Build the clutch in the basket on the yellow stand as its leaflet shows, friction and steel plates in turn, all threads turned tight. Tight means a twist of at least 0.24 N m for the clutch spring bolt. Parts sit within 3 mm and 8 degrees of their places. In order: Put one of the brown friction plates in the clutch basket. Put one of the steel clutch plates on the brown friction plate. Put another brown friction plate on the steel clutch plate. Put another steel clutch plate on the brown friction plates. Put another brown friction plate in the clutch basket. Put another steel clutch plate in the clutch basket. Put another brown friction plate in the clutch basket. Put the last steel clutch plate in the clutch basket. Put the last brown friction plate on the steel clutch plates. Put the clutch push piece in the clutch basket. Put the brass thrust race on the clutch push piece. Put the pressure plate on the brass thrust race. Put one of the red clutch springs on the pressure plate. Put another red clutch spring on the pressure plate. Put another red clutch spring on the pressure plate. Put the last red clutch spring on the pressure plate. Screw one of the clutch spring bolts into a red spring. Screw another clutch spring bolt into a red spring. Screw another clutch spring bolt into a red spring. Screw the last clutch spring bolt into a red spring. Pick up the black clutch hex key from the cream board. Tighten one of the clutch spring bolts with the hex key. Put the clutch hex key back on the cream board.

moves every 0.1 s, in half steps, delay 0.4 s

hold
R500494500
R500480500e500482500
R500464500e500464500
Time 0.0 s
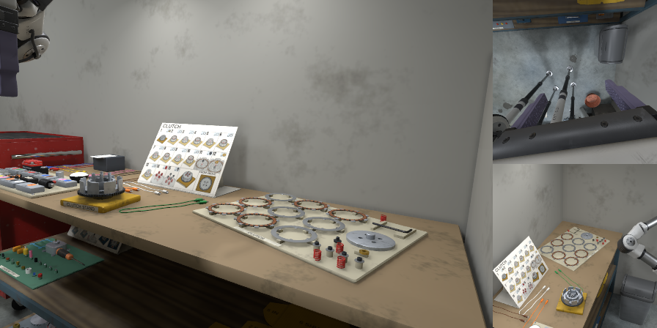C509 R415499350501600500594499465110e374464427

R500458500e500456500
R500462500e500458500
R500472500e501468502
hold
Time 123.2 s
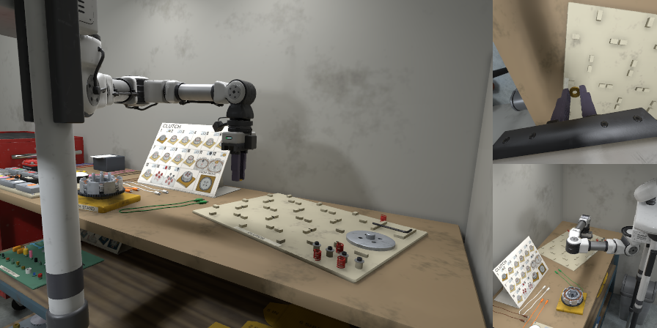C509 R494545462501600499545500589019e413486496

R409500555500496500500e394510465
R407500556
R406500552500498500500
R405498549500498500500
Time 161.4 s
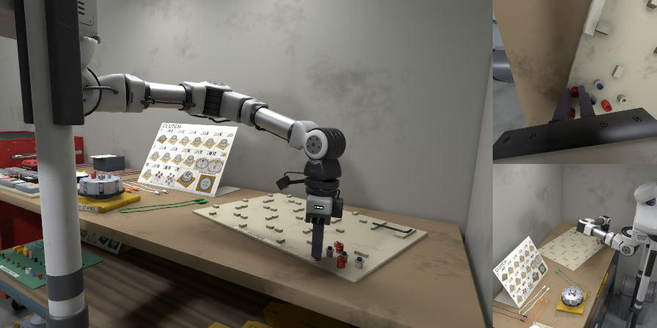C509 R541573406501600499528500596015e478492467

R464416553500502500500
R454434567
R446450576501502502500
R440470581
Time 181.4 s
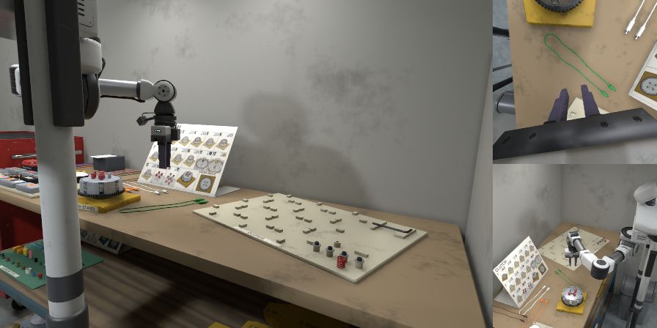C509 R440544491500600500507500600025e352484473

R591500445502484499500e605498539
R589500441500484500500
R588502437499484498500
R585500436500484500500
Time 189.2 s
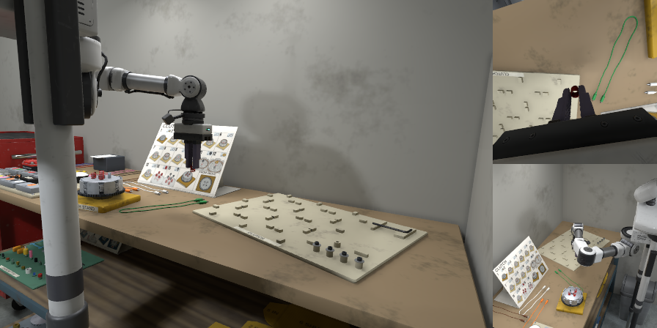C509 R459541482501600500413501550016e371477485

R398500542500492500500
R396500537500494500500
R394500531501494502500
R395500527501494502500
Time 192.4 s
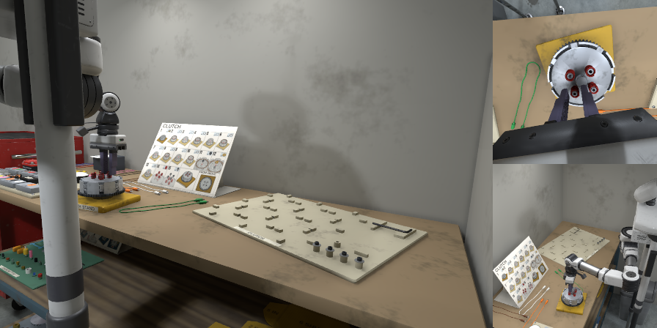C509 R387553503500600500407500536022e326489437

R500492500
R500482500
R500470500
R506464500
R542468498500496500500
R580476493500492500495
R602488487500490500500
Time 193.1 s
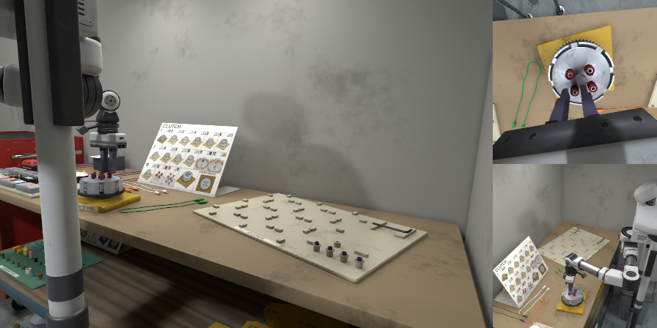C509 R387551503500600501407500536022e326488437

R607496483500490500500
R607500479500490500500e546498577
R606500475499490498500
R604500470499490498500
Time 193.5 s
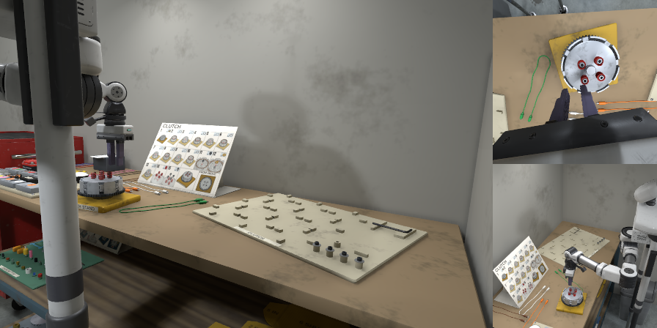C509 R396545502500600501406500533022e329484442

R602500466500490500500
R601500462500490500500
R599500461500490500500
R597500455500490500500
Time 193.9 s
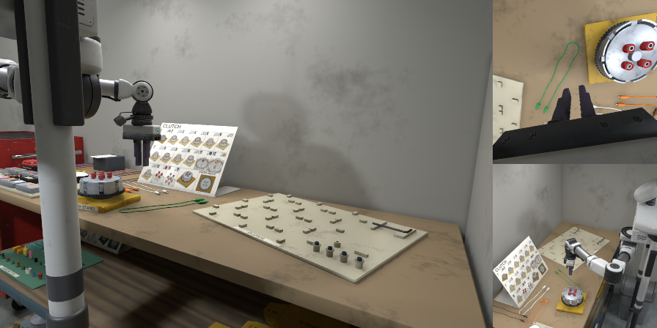C509 R417544499500600501404500527017e339482459

R597500451500490500500
R596500449499490498500
R593500446499490498500e594500549
R590500443500490500500e601500545
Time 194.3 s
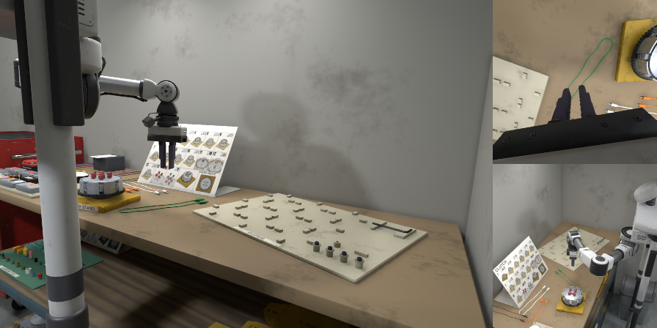C509 R442544490500600500402500518017e354480474

R590500443500490500500
R589500441500490500500
R588500437500490500500
R587500435501490497500
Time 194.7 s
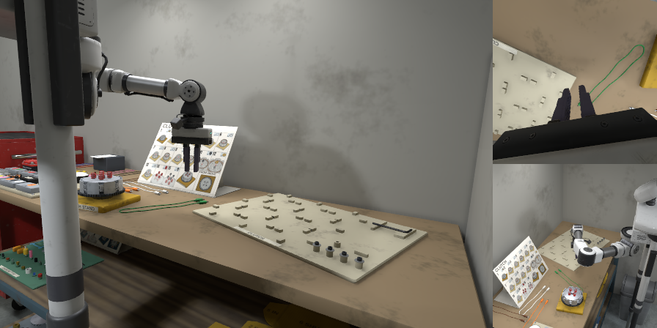C509 R463544479500600500401500511017e374478486

R585500436501490497500
R585500434500492500500
R584500432500492500500
R584500432499490498500
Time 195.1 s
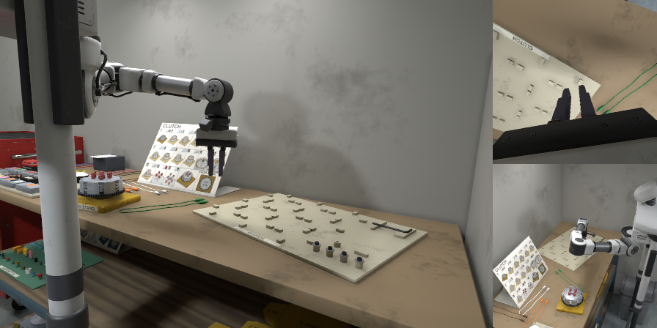C509 R483544466499600500400499503017e398476493

R583500430499490498500
R582500431500490500500e604508471
R582500431502490499500
R583502430501490497500
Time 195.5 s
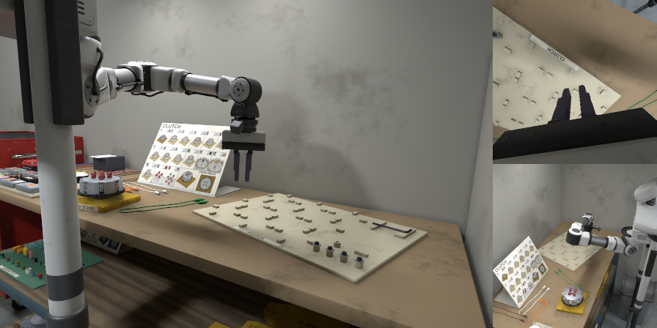C509 R501544452499600500400500496017e423475493

R583506430499490498500
R578522434500490500500
R574540440500490500500
R559560451499492498500
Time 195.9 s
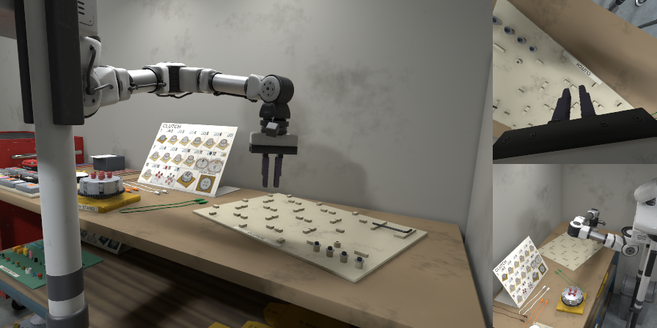C509 R520544437499600501401499489017e446476487

R543574466501492497500
R523568481
R508550493499498498500
R500526500
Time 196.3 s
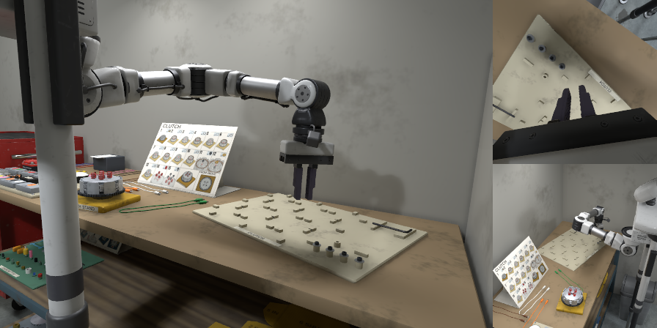C509 R537549422499600500402499481017e466479476

hold
hold
hold
hold
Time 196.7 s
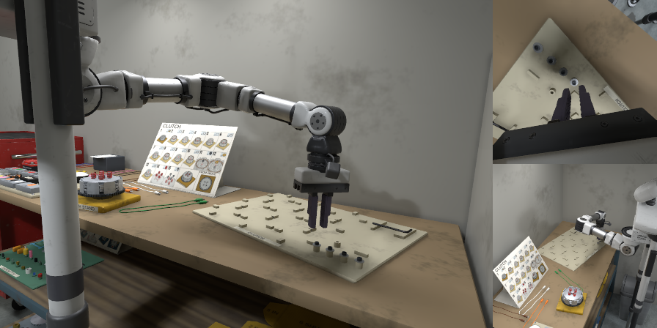C509 R543563417500600501403500477017e473486471

R501514502500498500500
R503528501
R502530499
R502524499497500499500
R500520500
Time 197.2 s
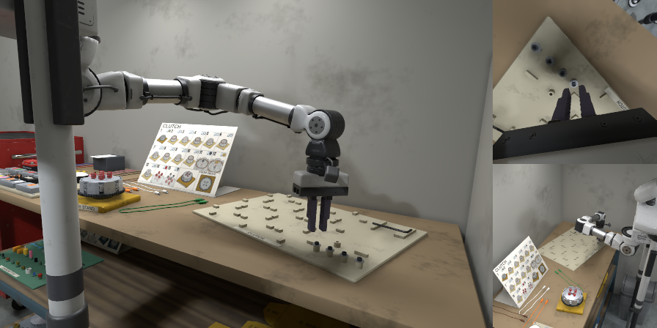C509 R543564417500600500403500477017e473487471

R500516500
R500510500
hold
hold
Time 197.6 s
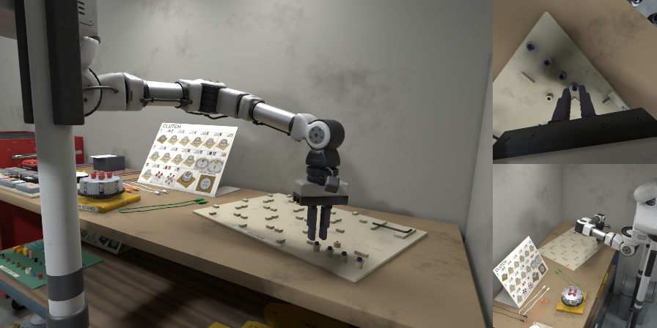C509 R543569417500600500403500476017e474490471

R500498500500500500483
hold
hold
hold
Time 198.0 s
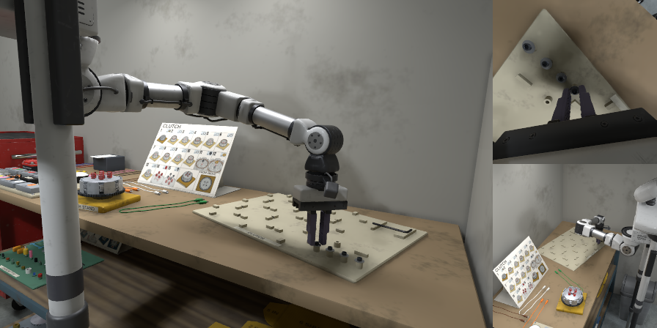C509 R544572417501600499403501476017e474492471

hold
hold
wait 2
R500492500
R500484500
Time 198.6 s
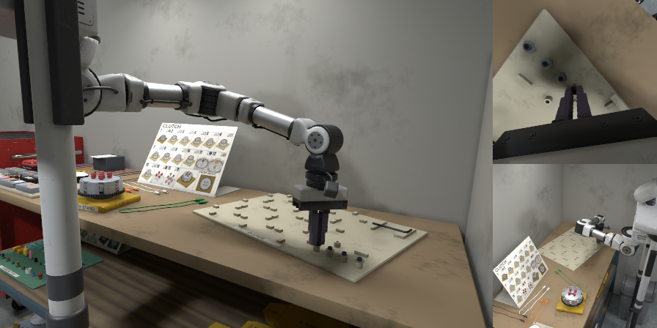C509 R543571417501600499403501476008e474491471

R500476500
R500468500500498500500
R496446506500490500500
R488424513500482500500
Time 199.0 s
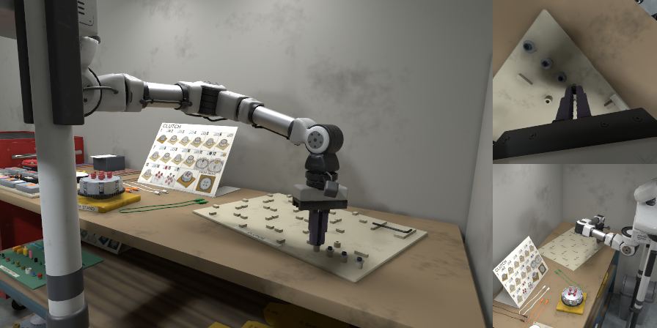C509 R543571417501600499403501476008e473491471

R473414526501478502500
R460416537501476502500
R448428550500480500500e434462542
R437444561500486500500
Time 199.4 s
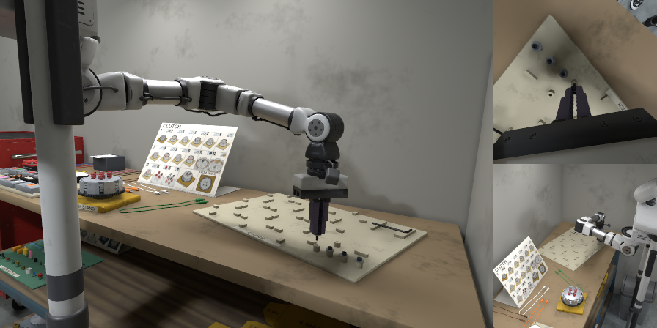C509 R543563418501600499404501473008e472487472

R429464570499488503500
R424480574499490503500
R422492572501490502500
R419498571501488502500
